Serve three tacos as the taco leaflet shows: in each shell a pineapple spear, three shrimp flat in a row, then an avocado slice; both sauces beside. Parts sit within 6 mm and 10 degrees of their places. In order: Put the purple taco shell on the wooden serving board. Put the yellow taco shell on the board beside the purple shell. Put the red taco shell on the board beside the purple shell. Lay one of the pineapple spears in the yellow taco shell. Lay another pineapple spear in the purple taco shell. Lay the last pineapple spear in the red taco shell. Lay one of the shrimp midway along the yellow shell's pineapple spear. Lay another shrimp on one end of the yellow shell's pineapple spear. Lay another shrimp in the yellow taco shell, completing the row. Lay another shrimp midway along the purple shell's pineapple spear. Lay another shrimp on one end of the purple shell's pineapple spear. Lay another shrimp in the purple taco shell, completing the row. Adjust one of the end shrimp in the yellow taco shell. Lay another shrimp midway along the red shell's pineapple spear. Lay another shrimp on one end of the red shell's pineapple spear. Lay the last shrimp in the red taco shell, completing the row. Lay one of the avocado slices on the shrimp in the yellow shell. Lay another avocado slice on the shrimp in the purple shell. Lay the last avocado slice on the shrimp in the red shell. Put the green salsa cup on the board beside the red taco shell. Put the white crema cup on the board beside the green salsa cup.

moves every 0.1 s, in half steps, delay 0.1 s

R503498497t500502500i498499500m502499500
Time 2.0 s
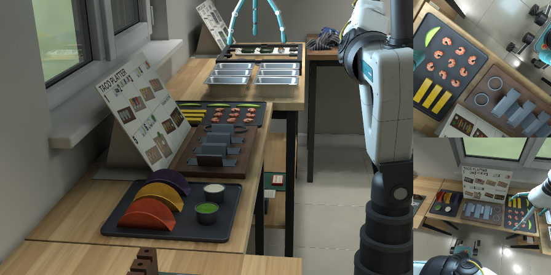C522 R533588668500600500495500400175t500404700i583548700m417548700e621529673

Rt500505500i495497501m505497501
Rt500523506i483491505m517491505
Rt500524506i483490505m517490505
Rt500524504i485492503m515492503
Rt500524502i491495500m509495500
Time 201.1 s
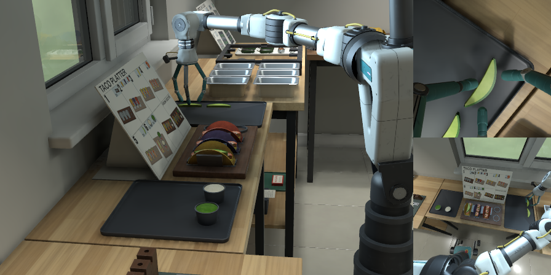C522 R475657727500600500512500599046t500487700i533519700m468519700e556585686

R503506497
hold
hold
hold
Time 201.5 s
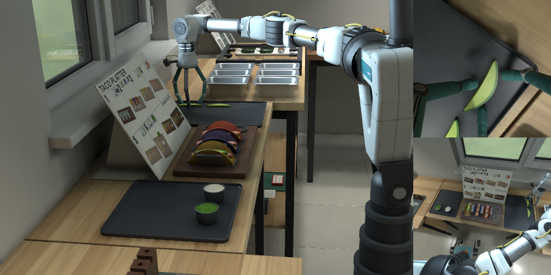C522 R475659727500600500512500599046t500487700i533519700m468519700e556585686

hold
hold
R505494497
R505494495
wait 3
Rt500503500i496497500m504497500
hold
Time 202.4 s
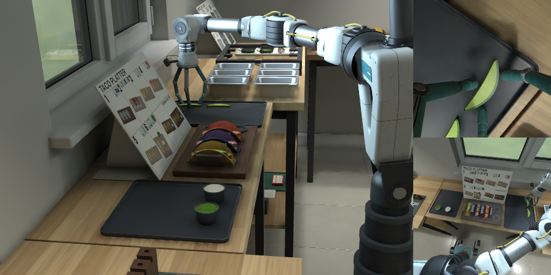C522 R475659726500600500513500599046t500487700i533519700m468519700e556585686

Ri496498500m504497500
Rt500503500i496498500m504498500
Ri495498499m505497499
Ri495497499m505497499
Rt500504499i495497499m505497499
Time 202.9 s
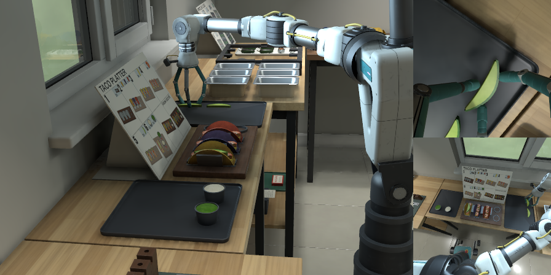C522 R475658726500600500512500599038t500490700i529517700m472516700e556585686

Rt500505499i495497499m505497499
hold
Rt500506498
Rt500506498
hold
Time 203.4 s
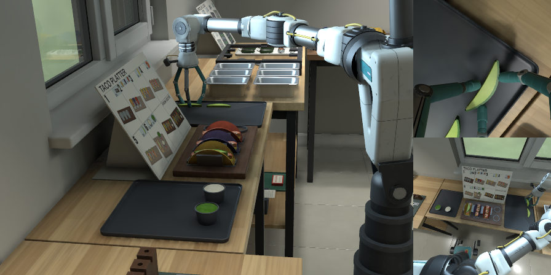C522 R475658726500600500512500599036t500491700i528517700m472516700e556585686

hold
R503476497
R504454493
R506424475
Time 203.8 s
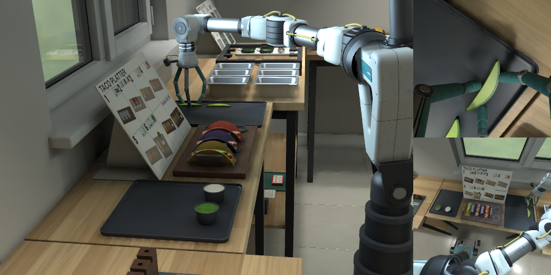C522 R475657726500600500512500599036t500492700i528517700m472517700e556584686

R511406453
R519404420498500501500
R526418387494502501500
R529448363
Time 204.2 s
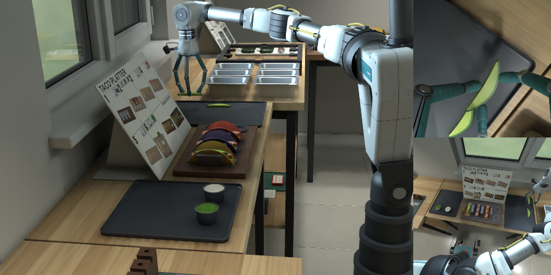C522 R476642717499600500512500599036t500492700i528517700m472517700e563580689

R533474349492502500500
R533490341e542506514
R533496339492502500500e533506510
R533498339490502500500e519502507
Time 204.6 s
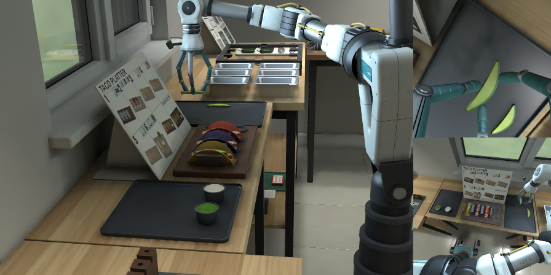C522 R481638692498600497513503599036t500492700i528517700m472517700e571580692

R533500339490502500500
R533502341490502500500
R533500339492502500500
R533500339492502500500
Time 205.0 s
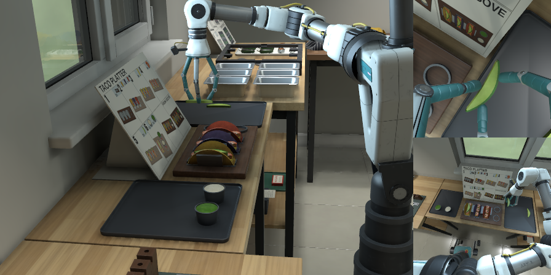C522 R486638664498600493515508599036t500492700i528517700m472517700e573581692

R533500341492502500500
R535500342490502500500e473494491
R533498341
R534498344492502500500
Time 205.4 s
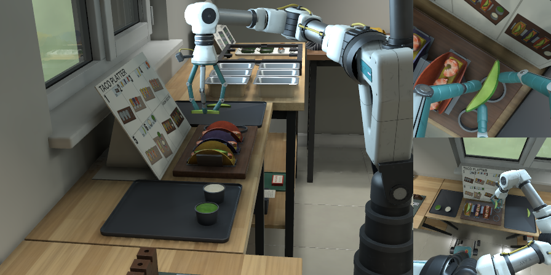C522 R491638637497599489516512598036t500492700i528517700m472517700e567580690

R533500348492502500500
R529500363492502500500
R526500385494500501500
R518498420
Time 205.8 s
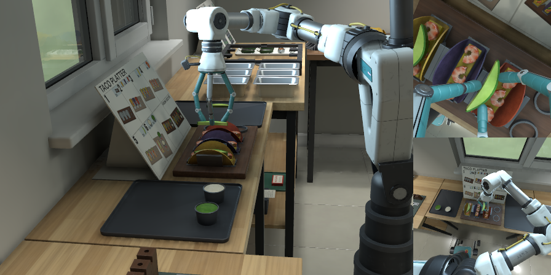C522 R496638611497599485517515597036t500492700i528517700m472517700e557579686

R512498451496500501500
hold
R504498491
hold
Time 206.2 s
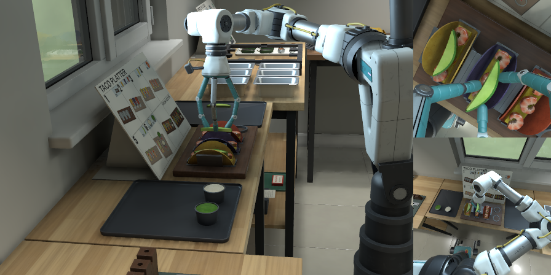C522 R498638603496599483517517597036t500492700i528517700m472517700e554579684

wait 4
R500498500
hold
hold
hold
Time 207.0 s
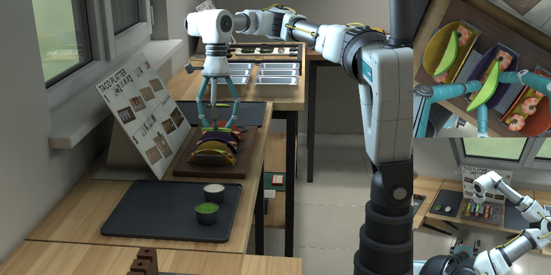C522 R498639603496598483517518597036t500492700i528517700m472517700e554579685

R501512496
R501524496
R501536496500500498500e503510503
R501536496e502508500
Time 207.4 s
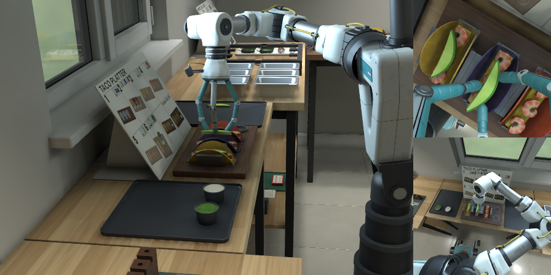C522 R497642603497598483517517597036t500492700i528517700m472517700e554580685

R500528498
R502520499
hold
hold
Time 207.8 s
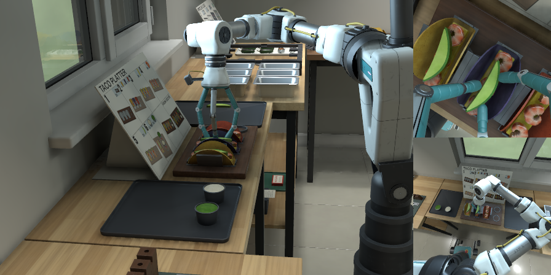C522 R497647603497599483517517597036t500492700i528517700m472517700e554581685

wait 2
Rt500497500i504502500m496502500
Rt500498499
Ri504502500m496502500
Rt500499500i501500500m499501500
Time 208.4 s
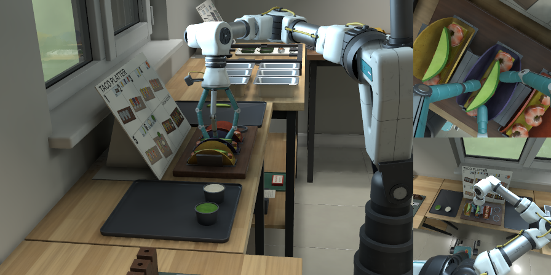C522 R497647603497598483517517597042t500490699i531518700m469518700e554581685

Rt500500501i499499500m501500500
Rm501499500
Rt500502500
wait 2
R501482496
R501464496
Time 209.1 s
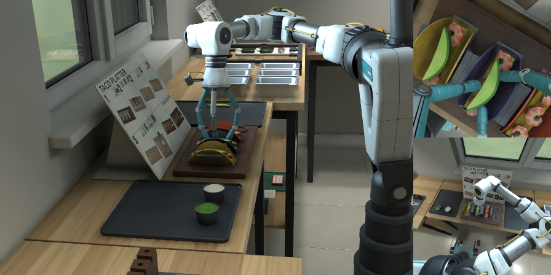C522 R497646603497599483517517597040t500491700i531518700m469518700e554581685

R501452496
R502452500
R503466511502500500500
R503480530
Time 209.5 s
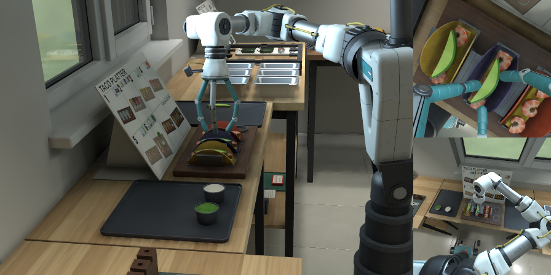C522 R497639604497599483517517597040t500491700i531518700m469518700e554579684

R505492565504500499500
R506496602504500499500
R506498635506500499500
R507498658506500499500
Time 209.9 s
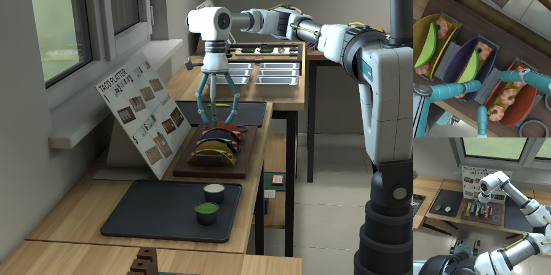C522 R498638619497599485517515597040t500491700i531518700m469518700e564580689

R508502669509500498500
R508508671509500498500
R508516671509500498500
R508520671509500498500
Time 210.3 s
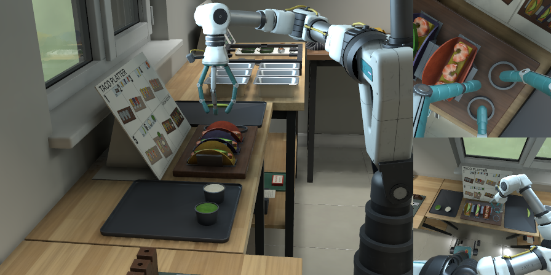C522 R499640649498599489517511598040t500491700i531518700m469518700e580583694

R508522671510500500500
R508524671510500500500
R508526671510500500500
R508528671509500498500
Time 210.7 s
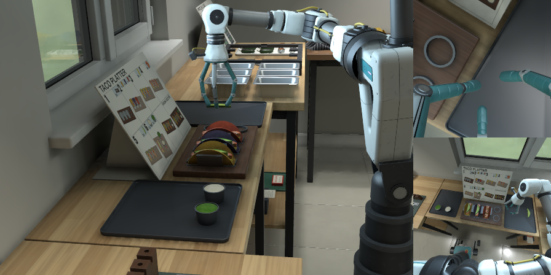C522 R500644680499600493517507598040t500491700i531518700m469518700e589585695

R508528671511500498500
R507526666
R507522648508500500500
R505518625508500500500
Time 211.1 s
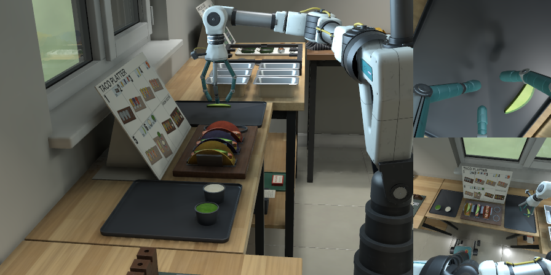C522 R501650709500600497517503598040t500491700i531518700m469518700e590585695

R504514585
R502508550e490496500
R502502519504500501500e494496501
R501498504e496496501
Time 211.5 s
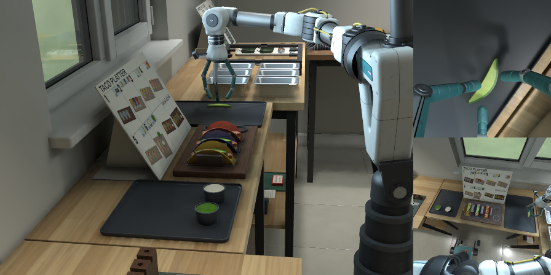C522 R502652721500600499517501599040t500491700i531518700m469518700e588585695

hold
hold
hold
hold
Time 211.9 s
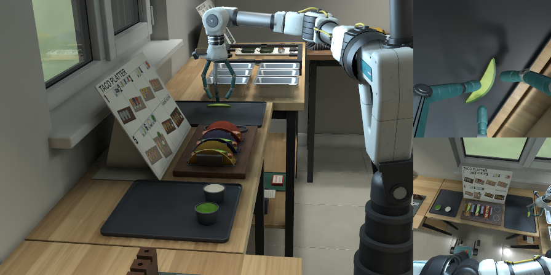C522 R502652722500600500517500599040t500491700i531518700m469518700e588585695

Rt500495500i502501500m498501500
hold
hold
hold
hold
